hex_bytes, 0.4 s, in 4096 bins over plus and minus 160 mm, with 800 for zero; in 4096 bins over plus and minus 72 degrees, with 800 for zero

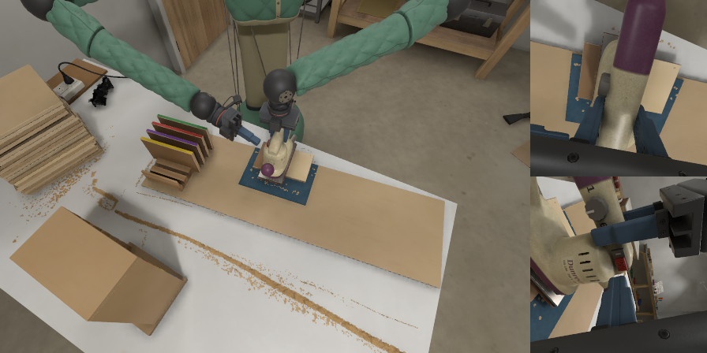R -50 697 527, 82 23 -53, 19 -97 -12, 0. L 25 709 553, 1 100 -1, 94 -1 -34, 34. Base. Camera 1669, -3 87 49, 100 3 0

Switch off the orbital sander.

7EF7EC792800800800FFF801790806800800800C72800800800
